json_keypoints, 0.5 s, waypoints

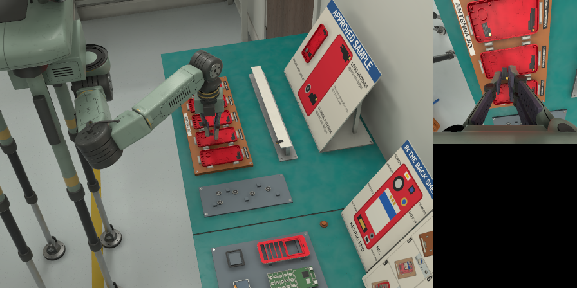R 562 -170 60, 1 1 -100, 99 -15 0, 13. Base. Camera 423 -1399 1203, 9 71 -70, 98 -17 -5
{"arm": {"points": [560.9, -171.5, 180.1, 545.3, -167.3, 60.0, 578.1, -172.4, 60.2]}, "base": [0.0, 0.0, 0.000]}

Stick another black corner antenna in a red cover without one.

{"arm": {"points": [541.2, -160.2, 158.9, 527.0, -165.9, 39.0, 555.3, -164.6, 39.0]}}
